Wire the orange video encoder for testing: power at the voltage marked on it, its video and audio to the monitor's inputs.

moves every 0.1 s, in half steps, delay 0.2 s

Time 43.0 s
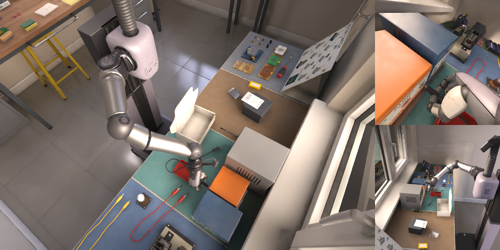C560 R510740313545589502452527417002t515528591i515548591m506538553r492537546e438657341

hold
Rt501506497i501494497
Rt501507496i501493496
Rt502508496i502492495
Rt502509496i502491495
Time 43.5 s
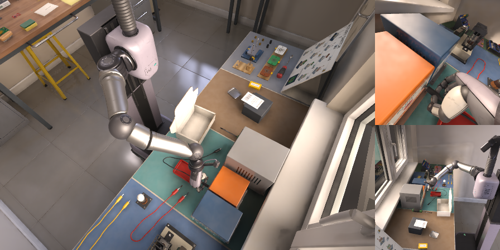C560 R511740312545589502452526417002t514529591i515548591m506538553r492537546e439657341

Rt502510496i502490495
Ri501489494
hold
Ri500489492
hold
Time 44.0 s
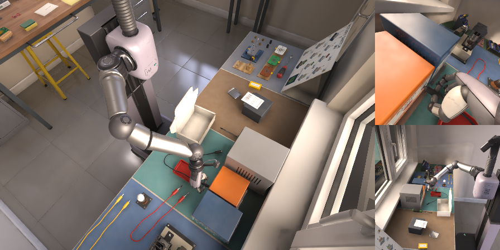C560 R511740312545589502452526417001t514529590i520548592m506538553r492537546e439657341

hold
Rt504509496i502491495
Rt504510496i502490494
hold
R504498501500506502500t504513494i502488492
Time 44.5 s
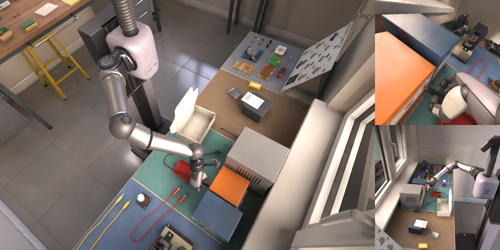C560 R512740312545589502452526416001t514529590i516548591m506538553r492537546e439657341

R506498501499512504500i502487491
R508500500499514504500t504514493
Ri502486491
hold
hold
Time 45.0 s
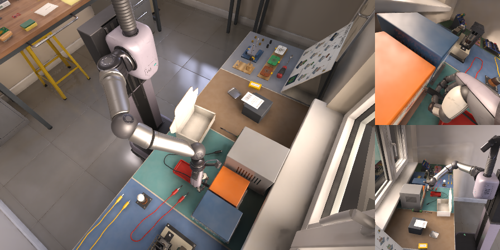C560 R512740312543590500447525419001t513530590i516548591m506538553r492537546e441657342

hold
R499498502500498500500
R495498505500494498500
R490498509500490498500
R486498511501488496500
R488498511t504510496i501490494
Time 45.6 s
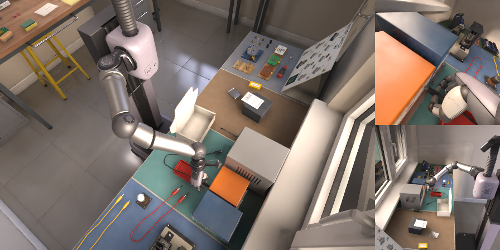C560 R512740312543590500447525419001t514530590i516548591m506538553r492537546e441657342

Rt503506498i500493496
Ri500493496
hold
hold
hold
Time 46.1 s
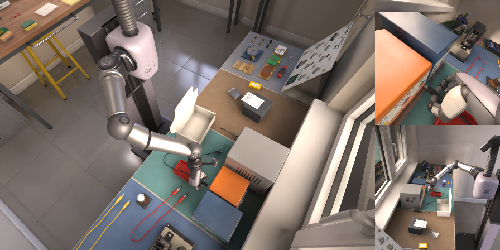C560 R510740314545589502452527417002t515529591i515548591m506538553r492537546e438657341

hold
hold
R498498500504498509500
R500498500508496517500
R503498497508496515500
R509498494
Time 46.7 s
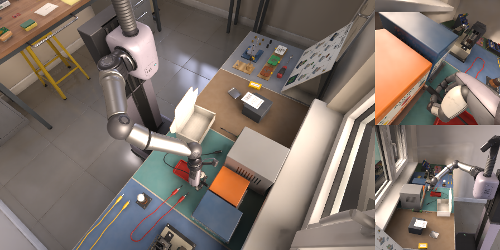C560 R510740314544590503452527417002t516529591i515548591m506538553r492537546e438657341

R511498493
R511498495
R509498496
R509498496500500500500
Rt502509496i502491494
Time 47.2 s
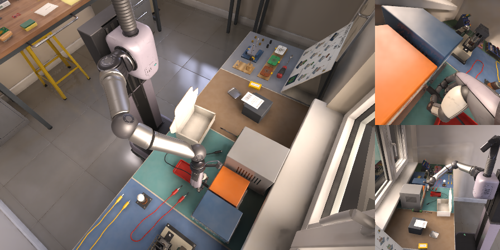C560 R511740312538592507451526417002t516529591i515548591m506538553r492537546e441657342

Rt502510496i502490494
Rt503512495i503489493
Rt503513494i503488492
Rt503514493i503486491
hold
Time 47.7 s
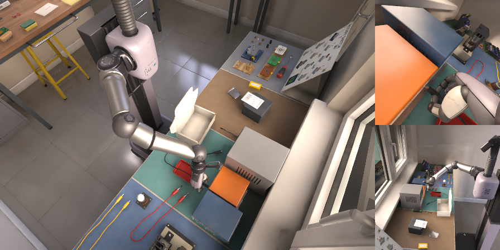C560 R511740312538592507451526417001t514529590i515548591m506538553r492537546e442657342

hold
R501496504497498495500e485504495
R496496509493496489500
R492498510490492482500
R490498511488492476500t503511495i502488492
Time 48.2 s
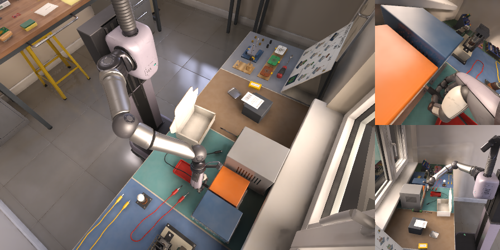C560 R511741312538592507451526417001t514530590i516548592m506538553r492537546e442657342

R490498509490492482500t502507498i501491495
Rt502505498i501493495
R499498504497498495500i501493496
R500498502500500498500
hold
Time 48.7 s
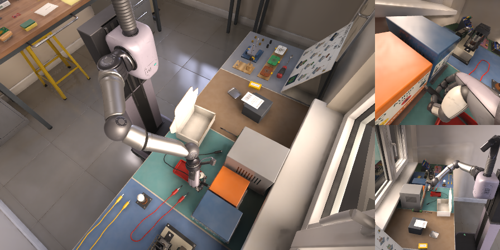C560 R510740313549587503458526413002t515529591i515548591m506538553r492537546e435657340

hold
R499496502500502502500
R499496502503502503500
R504496501
R508496498
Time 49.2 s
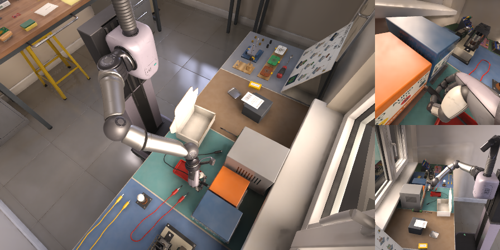C560 R510740313549587503458526413002t516528591i515548591m506538553r492537546e434657340

R511498495
R511498495
R509498496
R509498496
Rt501507497i502493495
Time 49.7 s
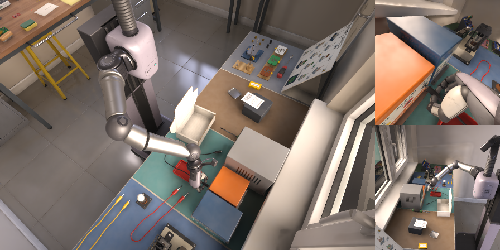C560 R511740312548588504457527414002t516528591i515548591m506538553r492537546e436657340

Rt502509496i502491494
Rt502510496i502490494
Rt502512495i502489493
Rt503513494i503488492
Rt503514493i503486491
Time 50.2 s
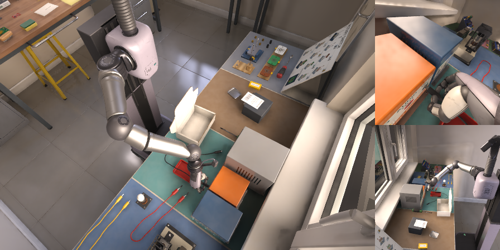C560 R512740312548588504457527414002t514529590i515548591m506538553r492537546e437658341

R506498501499510502500t504518490i504483487
R510498500500526508500t504519489i504482486
R514496499501538512500
R518498496501542512500
R517498494500534510500
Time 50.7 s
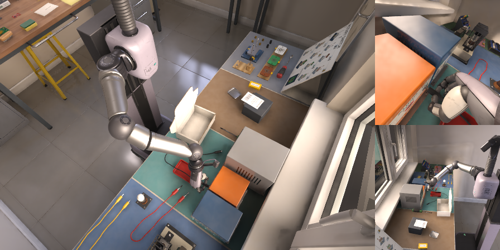C560 R512740312545589499448525419001t513530590i516548591m506538553r492537546e441658342

R513498495499522506500
hold
hold
hold
hold
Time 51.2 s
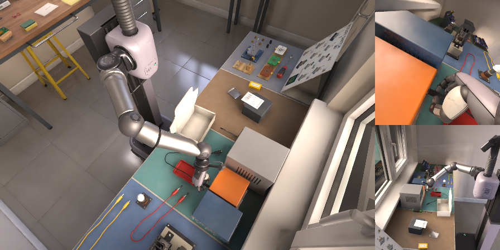C560 R513740311540591492435523428000t511530590i516548591m506538553r492537546e446659344

Rt508519490
R512498497508508498500
R512498497519520495500
R513498495530526489500
R513498493537520483500
R512498491538510479500
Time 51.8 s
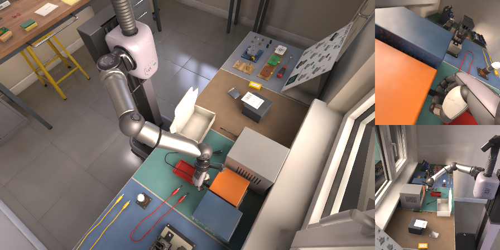C560 R513740311541591495431527433000t511530590i516548591m506538553r492537546e447659344

R512498491539504474500
R512498491539502472500t510519489
R512498491538500470500
R512498489531500476500
R512498489521500483500
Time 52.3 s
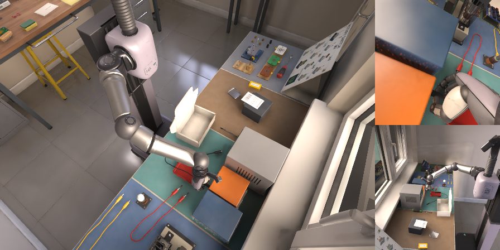C560 R514740312554583515433553449000t510530590i516548591m506538553r492537546e443662343

hold
hold
hold
hold
R509500494488500509500
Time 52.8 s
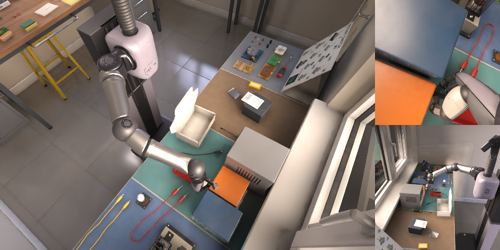C560 R515740312561575525438565455000t511530590i516548591m506538553r492537546e440664342

R509500494477500516500
R511498493467500524500
R511500493463500525500t511519489i504482486
R511500493461500528500
R511500493459500526500
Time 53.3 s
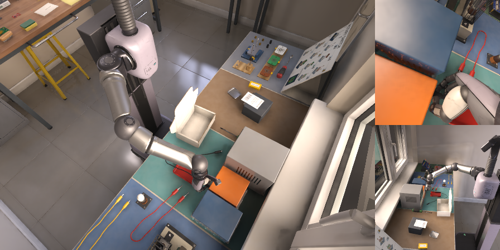C560 R515740311554583516433554448000t511530590i516548591m506538553r492537546e442663342

R513498493459502528500
R512498491461502526500
R512498491472500519500
hold
R510498491493500504500t506519489i504482488
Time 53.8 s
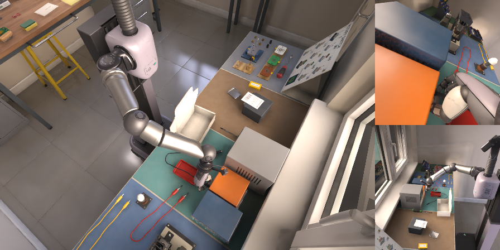C560 R514740311538592492426526438000t511530590i515548591m506538553r492537546e450660346

hold
hold
hold
R506498492500490498500t507516491i504484490
R503498495499480494500t507514492i503485491
R501498496498470490500t507513493i503486492
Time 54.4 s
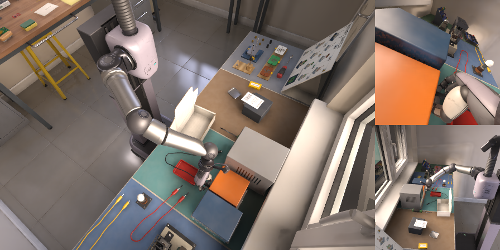C560 R515740311536593488425521437000t510531589i515548591m506538553r492537546e453660347

R497500497498466490500t507512494i503487493
R498500499497462488500t506512494i503488493
R496500499500462490500
R494500501500464490500t503512494i502489493e446498482
R492500502500468490500
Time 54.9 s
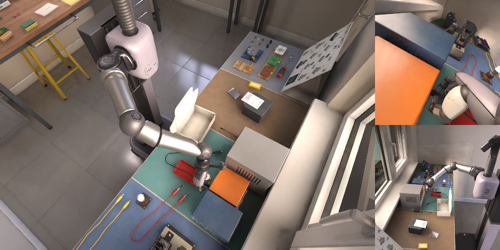C560 R514740311542590494439523424001t512529590i515548591m506538553r492537546e446658344

R494498501501476494500
Rt501511494i500489493
R500496502500494498500
hold
hold
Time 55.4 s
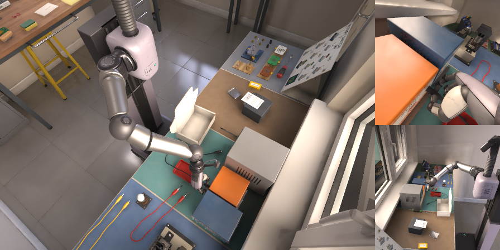C560 R513740311548588503456527414002t515529590i518548592m506538553r492537546e439658341

hold
Rt500506497i500494497
Rt500500501i500499500
Rt500498500i500501500
Rt500497500i500503500
Rt500496500i500504500
Rt500496499i500506499m500499502r500499502
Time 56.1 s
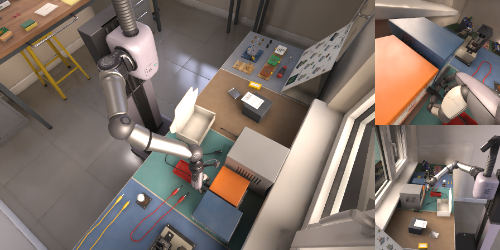C560 R513740311548588503457527414003t515527591i516549592m506538553r492537546e438658341

Rt500498500i499504500m500500505r500498505
Rm500500505r500498506
R495484505i499501500m500500505r500498505
R488458509500498500500i499500500m500499504r500499504
R487434524497490505500m500499504
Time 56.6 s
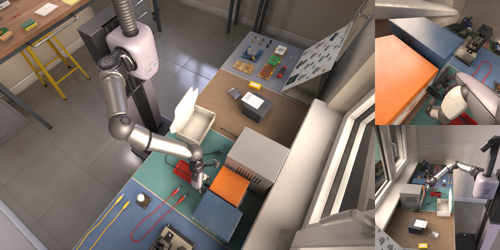C560 R513740311548588503457527414010t515524591i516555592m506538557r492535551e438658341

R493424549494480510500r500500502
R506432577491468514500t499498500i499502500
R522452600489460515500
R536474615488458517500
R544492623485456516500
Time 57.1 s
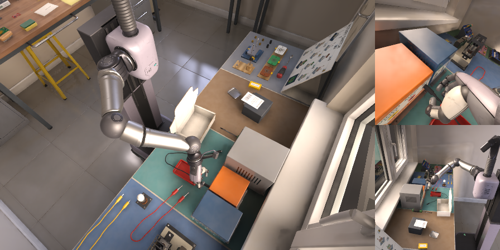C560 R512729317544590505464523410010t515523591i514555592m506537562r492534555e434651340

R547508627485456516500
R548520624483456514500e572504524
R547534618483456514500
R544548607482456512500
R537560586484460510500
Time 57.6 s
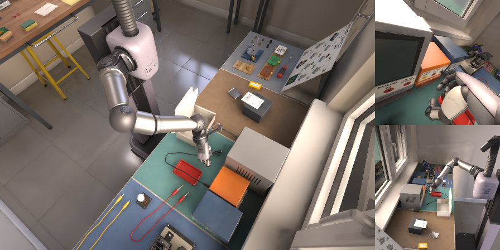C560 R519728341532594507491511401013t514522591i514557592m506537562r492534555e444648343

R527570559487470507500
R517560535493480504500
R508540517
hold
hold
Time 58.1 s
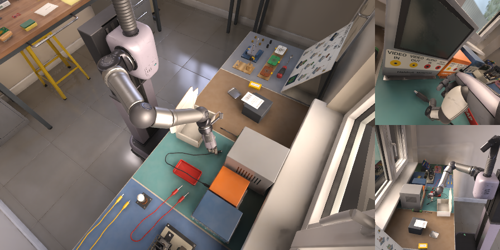C560 R526740357524597504515501401013t514522591i514557592m506537562r492534555e457653350

hold
hold
R504512493498496500500
R508526484498494500500
R508540484
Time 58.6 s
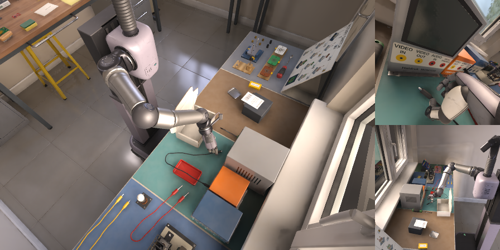C560 R526742357524597505517500401013t514522591i514557592m506537562r492534555e458655350

R507544488
R503542497
R502532500
R499520502
hold
